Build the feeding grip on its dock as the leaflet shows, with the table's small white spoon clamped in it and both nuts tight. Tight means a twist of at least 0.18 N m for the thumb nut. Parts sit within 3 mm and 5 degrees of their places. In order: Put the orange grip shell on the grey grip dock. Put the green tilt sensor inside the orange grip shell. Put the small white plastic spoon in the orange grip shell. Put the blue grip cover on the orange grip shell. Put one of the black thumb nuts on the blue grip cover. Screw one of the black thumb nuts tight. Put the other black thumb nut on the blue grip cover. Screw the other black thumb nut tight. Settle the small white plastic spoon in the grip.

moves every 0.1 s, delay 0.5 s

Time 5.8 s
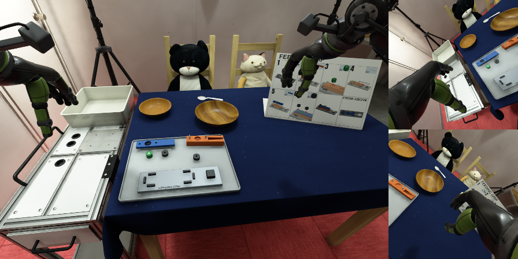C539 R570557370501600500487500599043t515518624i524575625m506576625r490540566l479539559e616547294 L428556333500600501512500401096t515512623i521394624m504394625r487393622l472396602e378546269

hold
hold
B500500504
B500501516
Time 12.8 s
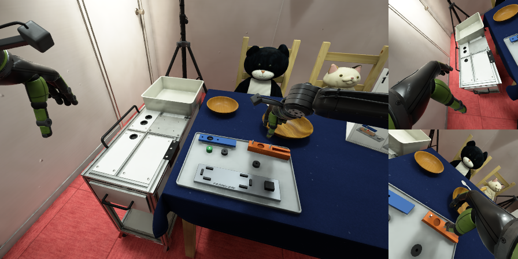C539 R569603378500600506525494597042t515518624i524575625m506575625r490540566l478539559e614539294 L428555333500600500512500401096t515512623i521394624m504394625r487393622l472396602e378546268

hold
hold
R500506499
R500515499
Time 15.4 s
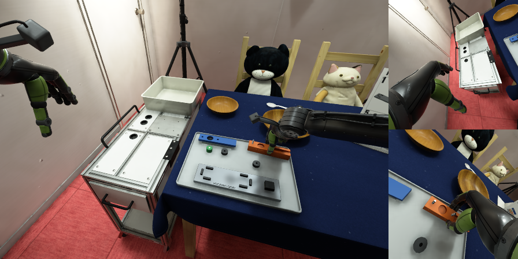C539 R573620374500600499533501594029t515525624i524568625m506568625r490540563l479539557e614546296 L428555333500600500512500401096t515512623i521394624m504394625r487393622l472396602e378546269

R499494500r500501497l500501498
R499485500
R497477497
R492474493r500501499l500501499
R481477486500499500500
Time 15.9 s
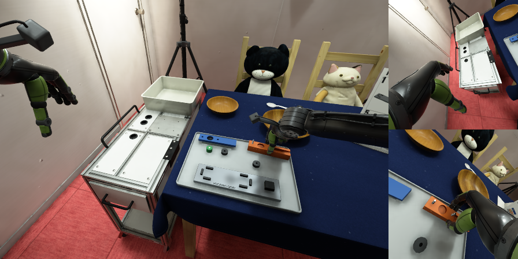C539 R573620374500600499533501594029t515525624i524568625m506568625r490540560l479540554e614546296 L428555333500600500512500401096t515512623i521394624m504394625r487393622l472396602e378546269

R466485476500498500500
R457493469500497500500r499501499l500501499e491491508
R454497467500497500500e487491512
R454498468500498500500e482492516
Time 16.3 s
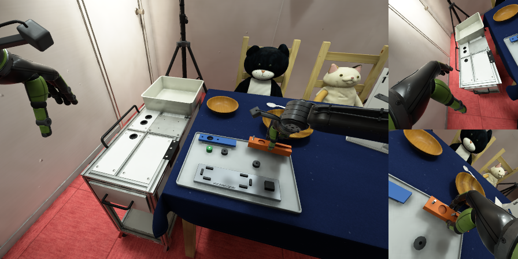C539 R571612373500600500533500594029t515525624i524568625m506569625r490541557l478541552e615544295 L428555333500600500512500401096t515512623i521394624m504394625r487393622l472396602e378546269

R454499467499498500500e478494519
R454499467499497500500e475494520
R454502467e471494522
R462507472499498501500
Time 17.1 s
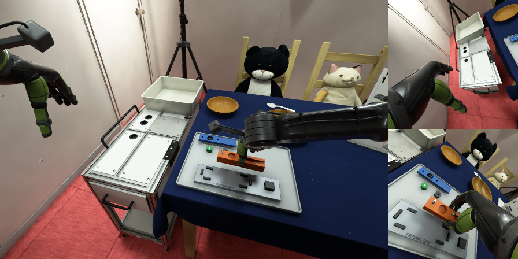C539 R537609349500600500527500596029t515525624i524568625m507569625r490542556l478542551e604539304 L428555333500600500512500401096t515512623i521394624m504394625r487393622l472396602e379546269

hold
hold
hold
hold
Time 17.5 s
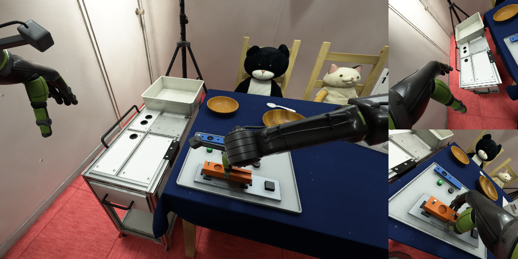C539 R528613342500600500525500597029t515525624i524568625m507569625r490542556l478542551e595540310 L428555333500600500512500401096t515512623i521394624m504394625r487393622l472396602e379546269

R501499500
R502499500
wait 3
R499499499
hold
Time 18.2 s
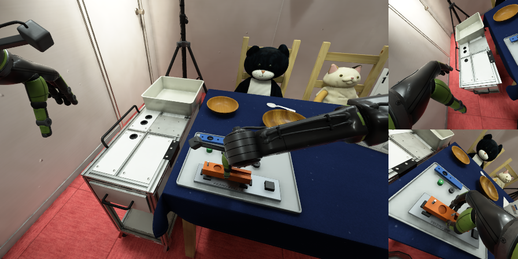C539 R528613343500600499525501597029t515525624i524568625m507569625r490542556l478542551e595540311 L428555333500600500512500401096t515512623i521394624m504394625r487393622l472396602e379546269

hold
R500499499
R500499499500500499500
hold
hold
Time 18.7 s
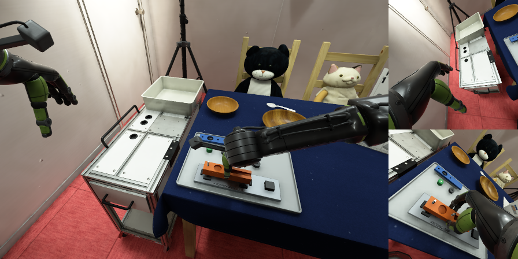C539 R528614343500600499525501597029t515525624i524568625m507569625r490542556l478542551e595540311 L428555333500600500512500401096t515512623i521394624m504394625r487393622l472396602e379546269

R501499499
R501500499
R501503499
R500505499
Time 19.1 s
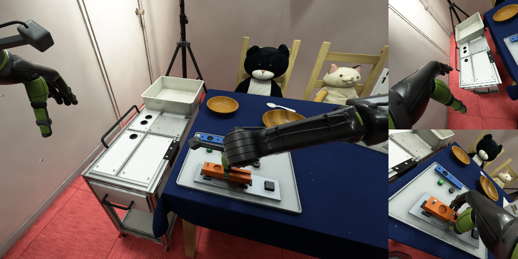C539 R528614343500600499525501597029t515525624i524568625m507569625r490542556l478542551e594540311 L428555333500600500512500401096t515512623i521394624m504394625r487393622l472396602e379546269

R500505499
R500505499
hold
hold
R501500499t502515496i499492498m499492497r500501500
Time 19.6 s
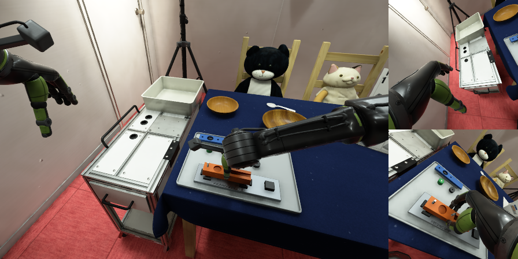C539 R528615342501600499525500597029t515525624i524568625m507569625r490542556l478542551e594541311 L428555333500600500512500401096t515512623i521394624m504394625r487393622l472396602e379546269

Rt501505499i500497499m500497499
Rt500499500i500501500m500501500r500499500
R500499499t500497500i500503500m500503500r500499500
Rt500496500i500505500m500505500
hold
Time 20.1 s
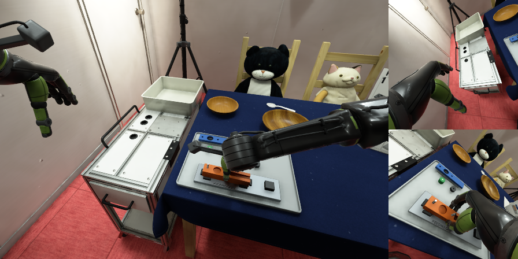C539 R528617343501600500525500597029t515525624i524568625m506568625r490542556l478542551e593542312 L428555333500600500512500401096t515512623i521394624m504394625r487393622l472396602e379546269

Ri500503500m500504500r500500502l500499501
Rr500500504l500498504
Rt500499500i499501500r500499503l501497504
Rr500499506l501498505
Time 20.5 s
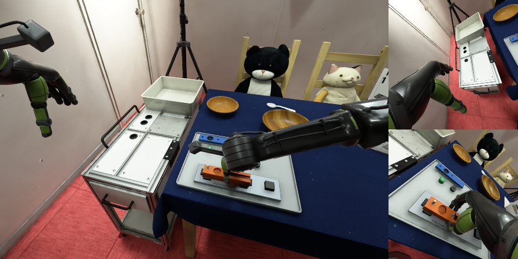C539 R528617342501600499525500597034t515522624i524570625m506570625r490542556l478542551e594542312 L428555333500600500512500401096t515512623i521394624m504394625r487393622l472396602e379546269

Rl501500503
Ri500501500r500499504l500500503
Rr500500502l500500503
R501498499t500504500i500496500m500495500r500500502
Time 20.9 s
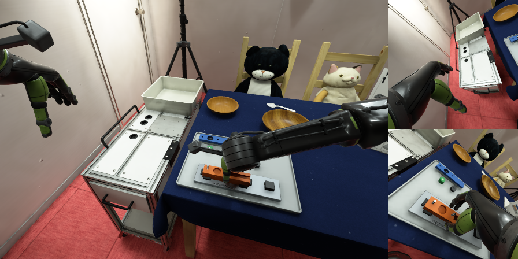C539 R528617342501600499525500597040t515519624i524574625m506575625r490542558l478541552e594542312 L428555333500600500512500401096t515512623i521394624m504394625r487393622l472396602e379546269

R501490499r500500502l501500502
R500480500500498500500m500495500e502488496
R499473505501490500500t499500500i500501500m500499500e511483490
R496472512501479501500t500505499i500498500m500498499r500500499l500500499
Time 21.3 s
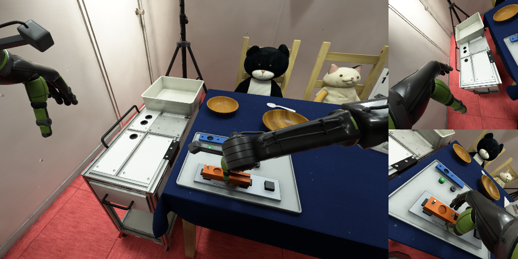C539 R528617342501600499525500597041t515519624i524575625m506575625r490540564l478539557e594542312 L428555333500600500512500401096t515512623i521394624m504394625r487393622l472396602e379546269

R491479527500469501500t500502500m500499500r501500500l500499500
R486486542500462500500t500505500m500497500r500500499l500500499
R485493545500462500500t500499501m500500501r500500501l500500501e500501501
R486498542501465501500t500505499i500498499m500497499r500500499l500501500e492499505
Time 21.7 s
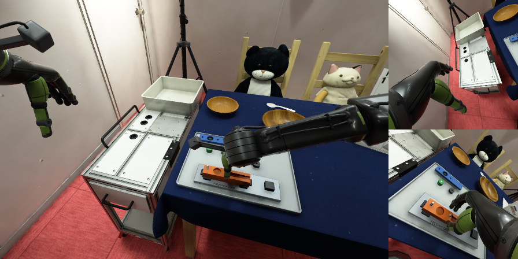C539 R527612343501600499522500598033t516522624i523571625m506570625r490540566l479539560e594540311 L428555333500600500512500401096t515512623i521394624m504394625r487393622l472396602e379546269

R488504538501468502500t500498500i500500501m500501500r500500501
R490513531501470501500
R492520526501472501500i500501501
R494523520501475501500
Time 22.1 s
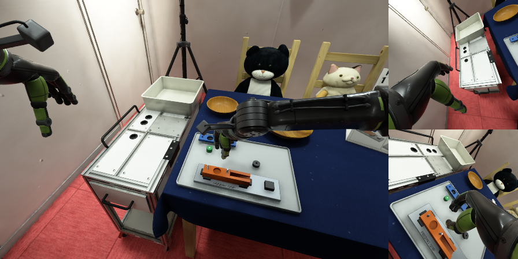C539 R522604358501600499468502595028t515526624i523569625m506568625r490540566l479539559e599537307 L428555333500600500512500401096t515512623i521394624m504394625r487393622l472396602e378546269

R497523510501479501500
R500518502501485501500
R501509499501492501500
hold
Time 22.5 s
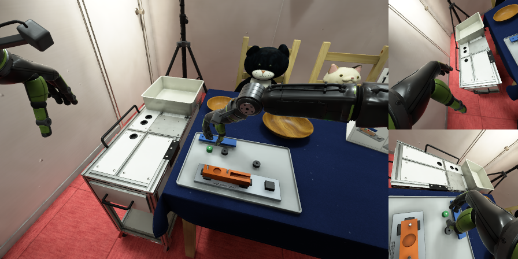C539 R518607371501600499433501575029t515525624i524569626m506568625r490540566l478539559e595540310 L428555333500600500512500401096t515512623i521394624m504394625r487393622l472396602e379546269

R500499499
hold
R500500500
R500501500
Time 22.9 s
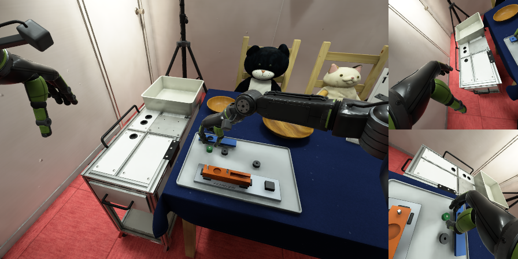C539 R516616375500600500416500554030t515524624i523569626m506569625r490540566l478539559e592551313 L428555333500600500512500401096t515512623i521394624m504394625r487393622l472396602e379546268

R500505499
R500510499
R500513499e496502502
R500510500e497502502 Le501501502
R501505500
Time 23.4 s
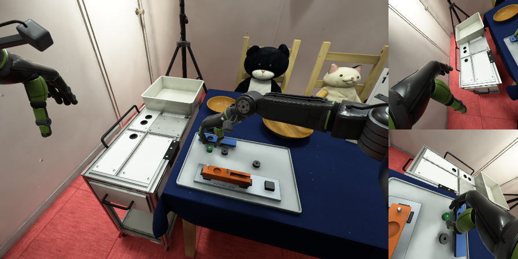C539 R516616376500600500415500553030t515524624i523569626m506569625r490540566l478539559e592552314 L428555333500600500512500401096t515512623i521394624m504394625r487393622l472396602e379546268

hold
hold
hold
hold
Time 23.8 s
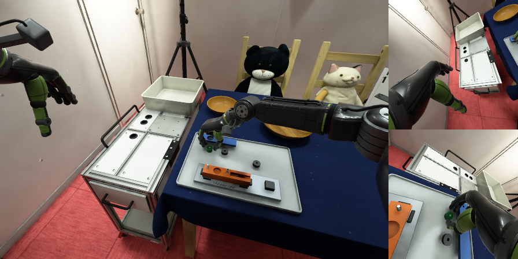C539 R516621376500600500415500553030t515524624i523569626m506569625r490540566l478539559e591553314 L428555333500600500512500401096t515512623i521394624m504394625r487393622l472396602e379545269

hold
Rt500510500i500494499m500495500
hold
Rt500504500i500494500
Rt500498500i500501500m500495500
Rt500501500i499500500m500499500
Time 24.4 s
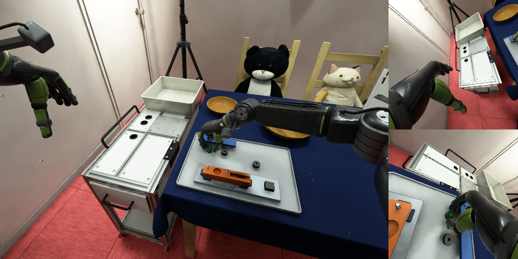C539 R516622376500600500415500553030t515524624i523569626m506569625r490540566l478539559e591555314 L428556333500600500512500401096t515512623i521394624m504394625r487393622l472396602e379546269

Rt501507498i500499499m500498499r500500499l500500499
Rt501510498i500497499r500500497l501500497
Rt500507498
Rt500506499i499496499m500497499r500500497
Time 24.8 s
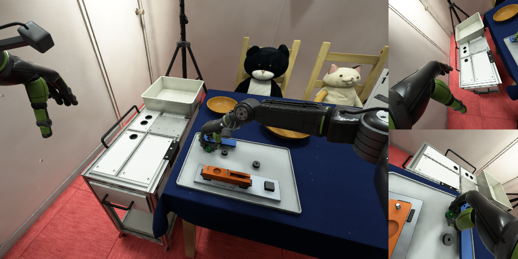C539 R516622376500600500415500553020t515530624i524565626m506564625r490540566l478539559e591555314 L428556333500600500512500401096t515512623i521394624m504394625r487393622l472396602e379546269

Rr500500497l500500498
Rr500500497l500500498
Rt501507498r500500497l500500498
Rt501508498i500496499m500497499r500500497l501501498
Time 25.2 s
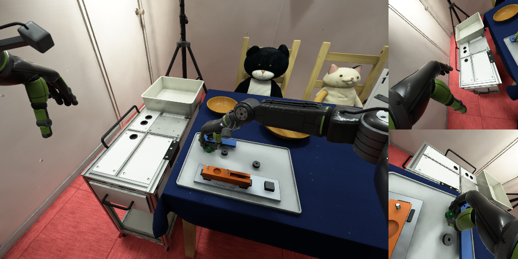C539 R516622376500600500415500553018t516532624i524565625m506564625r490540565l479540558e591555314 L428556333500600500512500401096t515512623i521394624m504394625r487393622l472396602e379546269

R500494499i500495499m500496499l500501498
R500485499r500501497l500501498
R500477498500504500500t501508498l500501498
R501472496500511500500t501509498
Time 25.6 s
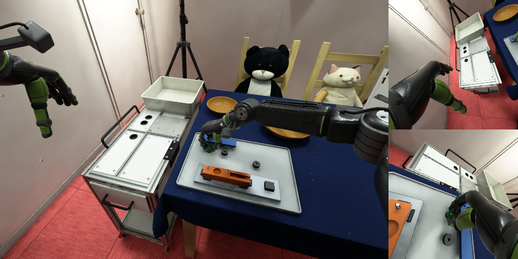C539 R516622376500600500415500553018t515531624i523565625m506563625r490540561l479540555e591555314 L428556333500600500512500401096t515512623i521394624m504394625r487393622l472396602e379546269

R501471490500518499500r499501499l500501499
R502472478499523499500t501510497i499495499m500496498
R504476468499526500500i499494499r499501499e514476487
R505485460500528500500r500502499e517494488
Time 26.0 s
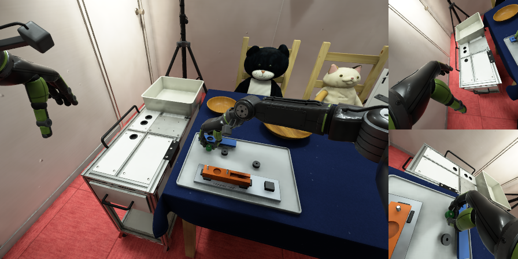C539 R516619376500600500416500554017t515532624i524565625m506563625r490540558l479541553e591554314 L428556333500600500512500401096t515512623i521394624m504394625r487393622l472396602e379546269

R506494454500530500500i499494498e512501492
R506503452499531500500
R505509454499531500500
R504514467500525500500
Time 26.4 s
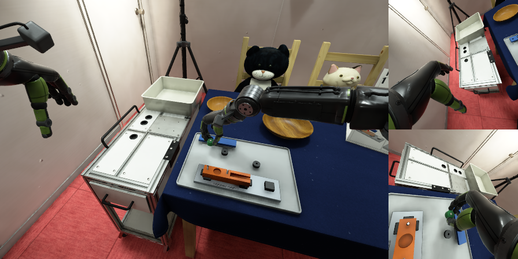C539 R517607369501600500434501575017t515532624i524565625m507563625r490541557l478542551e594542311 L428556333500600500512500401096t515512623i521394624m504394625r487393622l472396602e379546269

R502516483500517499500
R501512494499509499500
R500505498
hold
